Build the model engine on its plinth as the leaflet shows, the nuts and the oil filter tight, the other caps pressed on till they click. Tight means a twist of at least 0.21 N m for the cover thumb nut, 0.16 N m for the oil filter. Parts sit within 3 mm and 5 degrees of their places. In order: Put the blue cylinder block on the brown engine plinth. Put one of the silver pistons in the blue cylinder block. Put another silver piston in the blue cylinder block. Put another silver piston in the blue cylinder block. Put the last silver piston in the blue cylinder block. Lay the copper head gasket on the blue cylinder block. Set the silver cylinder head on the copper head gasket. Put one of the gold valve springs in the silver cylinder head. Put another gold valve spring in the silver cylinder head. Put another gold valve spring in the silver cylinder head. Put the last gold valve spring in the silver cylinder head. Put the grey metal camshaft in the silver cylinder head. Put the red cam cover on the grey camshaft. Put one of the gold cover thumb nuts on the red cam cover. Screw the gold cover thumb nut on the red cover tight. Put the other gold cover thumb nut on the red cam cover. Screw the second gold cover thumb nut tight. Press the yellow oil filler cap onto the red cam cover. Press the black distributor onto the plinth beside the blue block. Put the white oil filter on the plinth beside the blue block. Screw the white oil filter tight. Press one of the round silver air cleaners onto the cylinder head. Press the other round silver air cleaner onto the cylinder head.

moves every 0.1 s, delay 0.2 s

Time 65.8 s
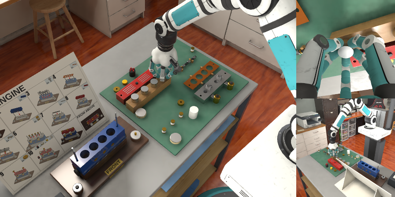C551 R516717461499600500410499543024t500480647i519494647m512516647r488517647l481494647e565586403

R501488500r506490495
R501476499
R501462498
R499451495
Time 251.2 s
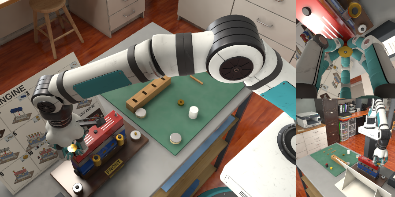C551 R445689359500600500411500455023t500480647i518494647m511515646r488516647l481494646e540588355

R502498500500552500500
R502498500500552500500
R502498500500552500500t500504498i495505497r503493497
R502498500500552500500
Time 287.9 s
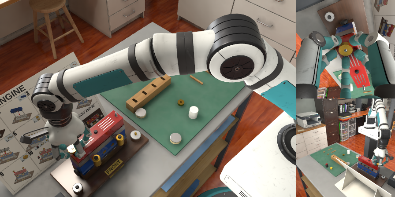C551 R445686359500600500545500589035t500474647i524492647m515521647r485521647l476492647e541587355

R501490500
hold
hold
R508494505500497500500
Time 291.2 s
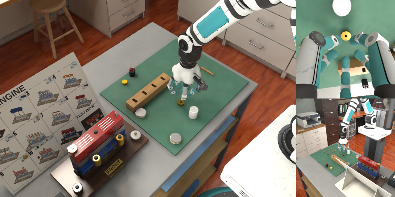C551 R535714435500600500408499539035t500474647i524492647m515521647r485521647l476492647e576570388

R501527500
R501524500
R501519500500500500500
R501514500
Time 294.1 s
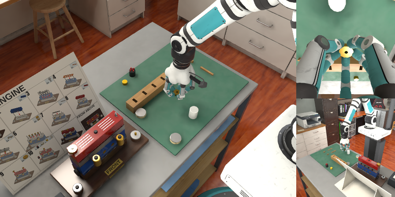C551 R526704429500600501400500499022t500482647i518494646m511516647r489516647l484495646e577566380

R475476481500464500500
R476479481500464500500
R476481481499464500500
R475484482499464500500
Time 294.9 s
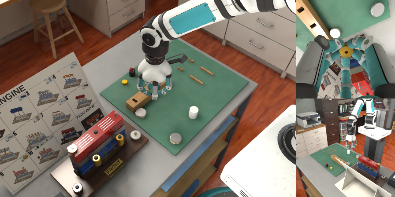C551 R503687413501600500455501411022t500482647i518494646m511516647r489516647l484495646e575565371

R475490481499464500500
R475491481499464500500
R476493481500464500500
R476494481500464501500
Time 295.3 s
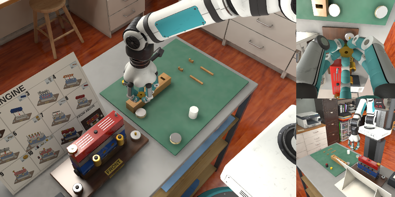C551 R490682403501600500515500401022t500482647i518494646m511516647r489516647l484495646e570566368

R476495481499464501500
R477498482499466500500
R479501484500469500500
R485505488500477501500
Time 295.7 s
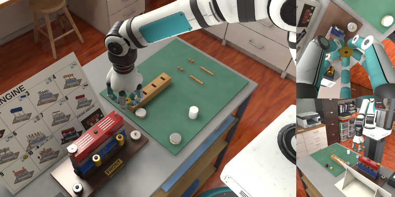C551 R479681395501600500563500423022t500482647i518494646m511516647r489516647l484495646e564569367

R491506493500485501500
R497503497
hold
R502499500
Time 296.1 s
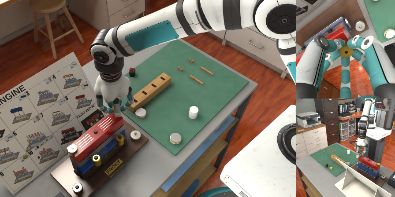C551 R474683392500600501580500441022t500482647i518494646m511516647r489516647l484495646e560571366

hold
hold
R502501500499499501500m489481488l518506489
R502502500
R502502499
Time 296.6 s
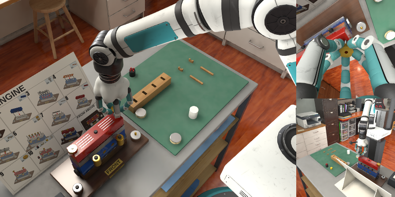C551 R474683391500600500581500441022t500482647i518494646m511516647r489516647l484495646e560571366

R501502499
R501503499
R501504500
R502504500
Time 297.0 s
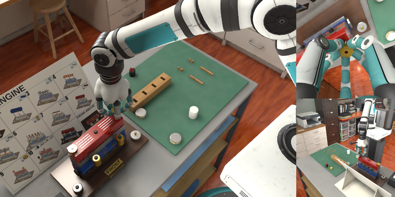C551 R474685391499600500581500441022t500482647i518494646m512515647r489516647l484495646e560571366

R502503500
R502502500
R502503500i481510488m488482488l518505489
R502503500
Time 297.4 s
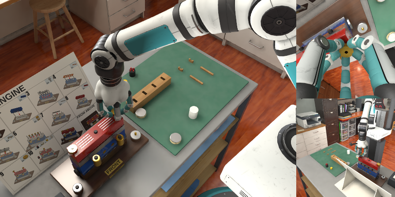C551 R474687391499600500581500441022t500482647i518494646m512515647r489516647l484495646e559572367

R501503500
hold
hold
hold
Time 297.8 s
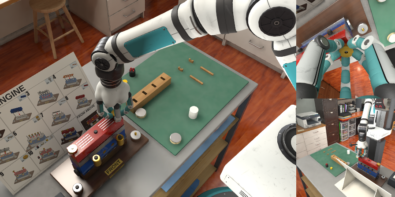C551 R474689391499600500581500441022t500482647i518495646m512516647r489516647l484495646e558572367

R502499500500522500500t500512494i485508491m490485491r511485490l514504492
R502499500500543500500t500510495i488507493m492488493r509488492l511502494
R502499500500551500500t500508496i490507494m493490494r508489493l509502495
R502499499500552500500i491506495m494491495r507490494l508501496
R502499499500552500500t500507497i492506496l507501497
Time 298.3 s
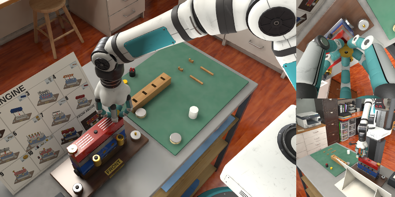C551 R474689392499600500542500409022t500482647i518494647m512516647r489516647l483495646e558572367

R501500499499552500500m495492496r506491495
R501500499499553500500t500507497i493506496l506501497
R501499499500553500500m495493496r506492495
R501500499500552500500t500507497i493505496
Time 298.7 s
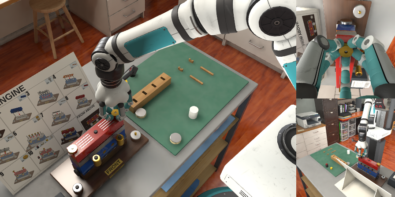C551 R474689392499600500475499403023t500481647i519494647m512516647r488516647l483494647e558572367

R501500499499552500500m496493496
R501499499499552500500r505493496
R501499499500552500500l505502498
R501499499500552500500
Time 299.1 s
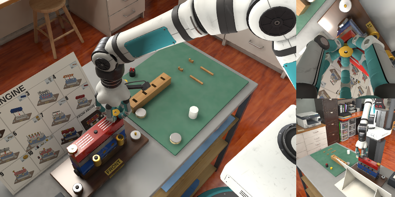C551 R474689392500600500410500457023t500481647i518494647m512516647r488516647l483494647e558573367

R501499499500552500500
R500499500500552500500
R500499500499552501500
R500499500499552501500
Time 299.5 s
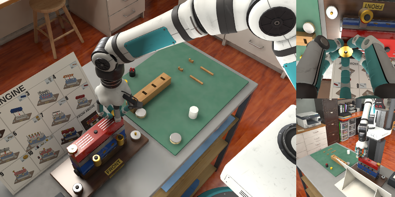C551 R475689391500600500406500533023t500481647i518494647m512516647r488516647l482494647e558573367

R500499500500553500500
R500499500500553500500
R500499500500552501500i494505497m496494497l507501497
R501499500500552501500
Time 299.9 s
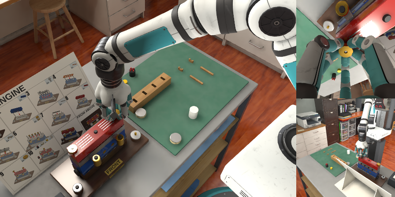C551 R474689391500600500448500586023t500481647i518494647m512516647r488516647l482494647e558573367

R501499500500552500500
R500499500500552500500
R500499500500552500500
R501499500500552500500t500506497i495505497m497494497r505493496l506501497
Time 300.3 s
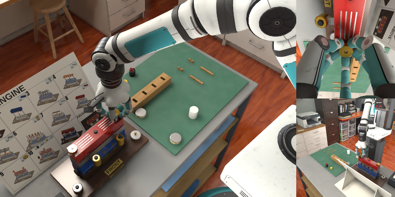C551 R474689391500600500523500597023t500481647i518494647m512516647r488516647l482494647e558573367

R501499500500552500500t500502499i498502499m498497499r502497499l503500499
R501499500500552500500t500499500i500499500m500499500r500499500l499500500
R501499500500533501500m501500500r499500500
R502500500500492501500t500499500i501500500m500500499r500500499l499499500
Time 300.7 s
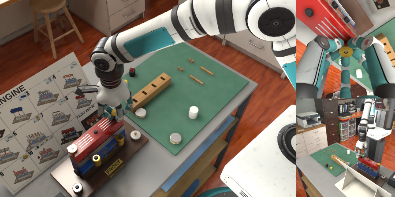C551 R474689391500600500585500553024t500481647i519494647m512517647r487517648l482494647e558573367

R502500500500460500500t500499500m500501500r500501500
R501499500501449500500t500498500i502500500m501502500r499502500l498499500
R501499500500448501500t500496500i504499500m503503500r498503500l496499500
R502499500500448500500i503499500
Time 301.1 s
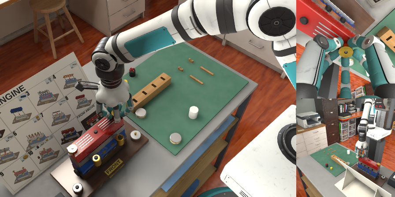C551 R474689391500600500573500568027t500479648i520494647m512518647r487517647l480493647e558573367

R502499500500448500500m501501500
R502499500500448500500t500500499r500500499
R502499500500448501500m499499499l500500499
R502499500500448501500
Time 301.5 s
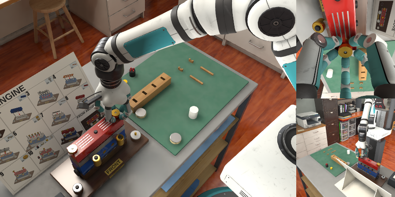C551 R474689391500600500504500600033t500475648i523493647m515520647r485520647l477493647e558573367

R502499500500448500500r501500500
R502499500500448500500
R501499500500448500500
R502498500500448500500
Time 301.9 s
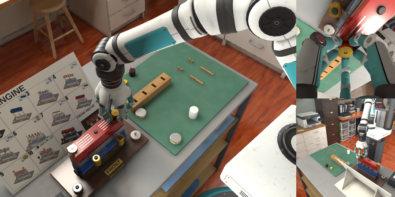C551 R474689391500600499426500567031t500476647i523493647m514519646r486520647l477493646e558573367

R502498500500448501500
R502499500500448501500
R501499500501448500500
R501499500501447500500
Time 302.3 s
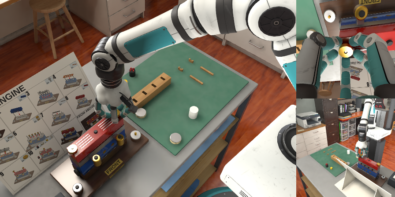C551 R475689391499600499400499505031t500476647i523493647m514519646r486520647l477493646e559572367

R501499499500448500500
R502499500500448500500
R502499500500448501500
R502499500500448501500
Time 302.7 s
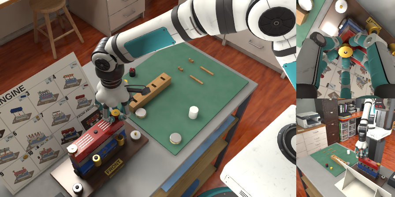C551 R474689391500600500426500433031t500476647i523493647m514519646r486520647l477493646e558573367

R501499500500448500500
R501499500500448500500
R501499500500448501500
R502499500500448501500t500502500i497501499m499499500r501498500l501500500
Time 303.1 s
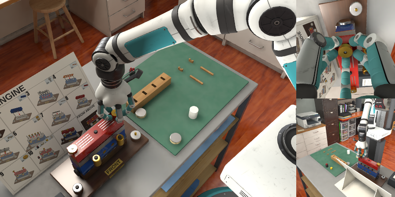C551 R474689391500600499495499400031t500476647i523493647m514519646r486520647l477493646e558573367

R502498500501448500500t500505500i494502499m498496500r502496500l504501500
R502499499501449500500t500505500r503496500
R501499499500465500500t500505500i495501500m497496500r503496500l504502500
Rt500501500i499500500m498498500r501498500l500501500
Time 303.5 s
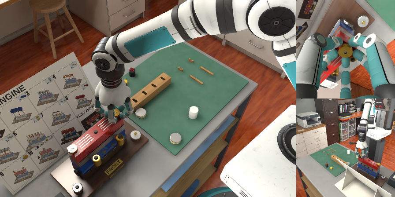C551 R475689391500600500573500432025t500480647i519494647m512517647r488517647l480493647e558573367

R502499500500498501500t500504498i494501497m497496498r503496498l505502498
Rt500505497i492501496m497495496r504495496l506502496
R501499500500500500500
Rt500503498i495500498m499498498r503497498l504502498
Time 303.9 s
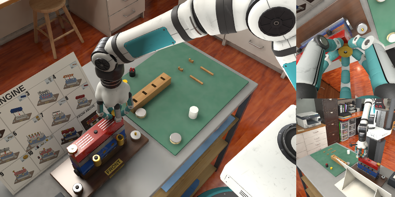C551 R475689391499600500581500441022t500480647i518495647m511515646r489515647l480493647e559572367

hold
R502498500500501500500i495499498m498497499l504501499
R502499500500517500500
R501499500500538500500
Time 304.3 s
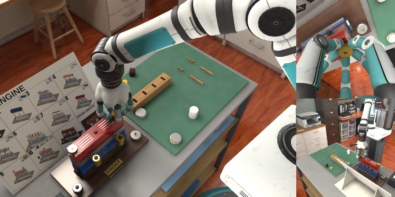C551 R475689391500600500580500441023t500480647i518495647m512516646r489516647l480494646e558573367

R501499500500550500500
R502499500500552500500
R502499500500552500500t500504498i494501497m496497498r502495497l506500497
R502499500500552500500i493502497
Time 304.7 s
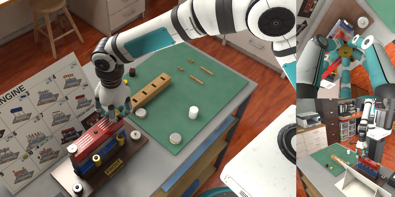C551 R474689391500600500527500404023t500480646i518494647m512515646r489516647l480494647e558573367

R502498500500552500500
R501498500500552500500
R501498500500552500500
R501498500500552500500
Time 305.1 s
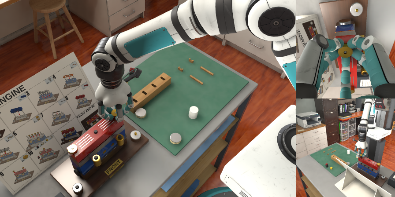C551 R475689391500600500461500408023t500481646i518495647m512516646r489516646l480494646e558573367

R502498500500553500500
R502498500500553500500
R502498500500552500500
R502498500500552500500
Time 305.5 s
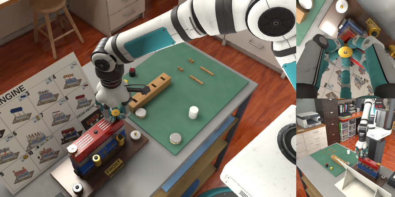C551 R474689391500600500404500472023t500481646i518495647m512516646r489516646l481494646e558573367

R502498500500552500500
R502498500500552500500
R502498500500552500500
R502498500500552500500
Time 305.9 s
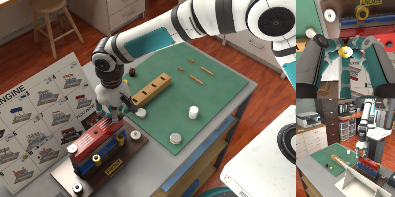C551 R474689391500600500412500548023t500481646i518495647m512516646r489516646l481494646e558573367

R502498500500552500500
R502498500500552500500
R502498500500552500500
R502498500500553500500
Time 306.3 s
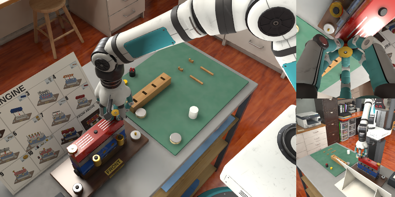C551 R474689391500600500471500596023t500481646i518495647m512516646r489516646l481494646e558573367

R502498500500553500500
R502498500500552500500
R502498499500552500500
R502498499500552500500t500502499i496500498m498499499r501498499l503500499
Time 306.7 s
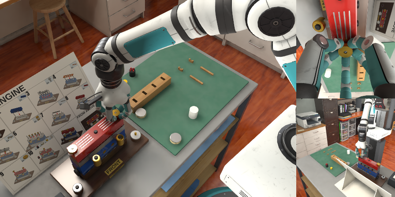C551 R474689391500600500538500592023t500481646i518495647m512515646r489516646l481494646e558573367

R502498499500552500500t500501500i499500500m499500500r500500501l500500501
R502498500500539500500t500499500i501500500m500501500r500501500l499500500
R502498500500500500500m500501500r499501500
R502499500500465501500t500499499i501500499m500501499l499499499
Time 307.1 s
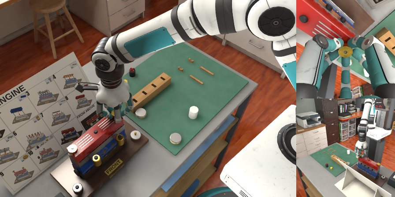C551 R475689391500600500593500537025t500480647i519494647m513516647r488517647l480493647e558572367

R501499500500450501500t500499500m501501500r499501500l499499500
R501499500500448500500t500498500i501499500r499501500l498499500
R501499499500448500500i501499500m501501500l499500500
R502499499500448500500
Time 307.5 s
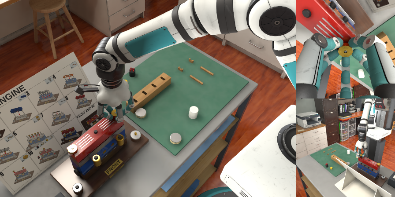C551 R474689391499600500561501579027t500478647i521494647m513517646r488517647l479493646e558573367

R502499500500448500500i502499500
R501499500500448501500i501499500m500501500r499501500
R501499500500448501500
R502498500500448500500
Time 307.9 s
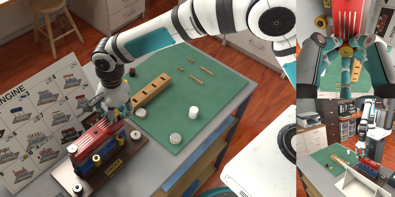C551 R474689391500600500479500598029t500477646i522493647m513518646r487518647l478493646e558573367

R502498500500448500500
R501499500500448501500
R501499500500448501500
R501499500501448500500
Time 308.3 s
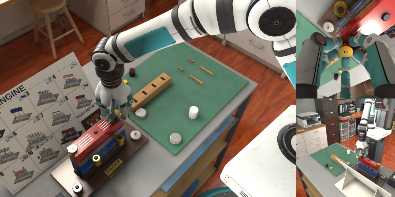C551 R474689391500600499422500562030t500477646i522493647m513518646r486519647l478493646e558572367

R502499500501448500500
R502499500500447500500
R502499500500448500500
R501499500500448500500
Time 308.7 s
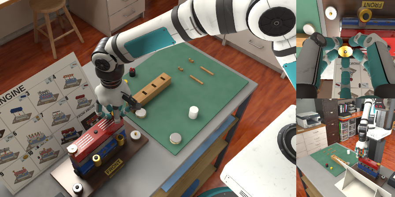C551 R475689391500600500402500479030t500477646i522493647m513518646r486519647l478493646e558572367

R501499499500448501500
R501499500500448501500
R502498500500448500500
R502498500501448500500
